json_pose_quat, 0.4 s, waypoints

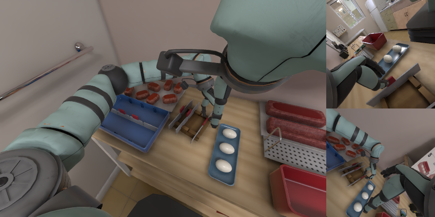R 342 22 302, 0 0 -100, 100 0 0, 81, tips 13 -10 103, 18 89 104, 3 90 105. L 486 34 88, -19 4 -98, 23 97 0, 16, tips 12 -25 104, 18 -54 105, 4 -54 105. Base. Head 26 41. Camera 138 37 491, 58 33 -74, 43 -90 -6
{"right": {"position": [0.342, 0.022, 0.302], "rotation": [0.000, 0.707, 0.708, -0.002], "gripper": 0.081, "thumb": [0.013, -0.010, 0.103], "index": [0.018, 0.089, 0.104], "middle": [0.003, 0.090, 0.105]}, "left": {"position": [0.486, 0.034, 0.088], "rotation": [0.095, -0.118, -0.988, -0.011], "gripper": 0.016, "thumb": [0.012, -0.025, 0.104], "index": [0.018, -0.054, 0.105], "middle": [0.004, -0.054, 0.105]}, "base": [0.000, 0.000, 0.000], "head": [0.452, 0.715]}

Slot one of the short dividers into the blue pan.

{"left": {"position": [0.487, 0.035, 0.082], "rotation": [0.089, -0.115, -0.989, -0.010], "gripper": 0.015, "thumb": [0.012, -0.027, 0.104], "index": [0.018, -0.052, 0.105], "middle": [0.004, -0.052, 0.105]}}
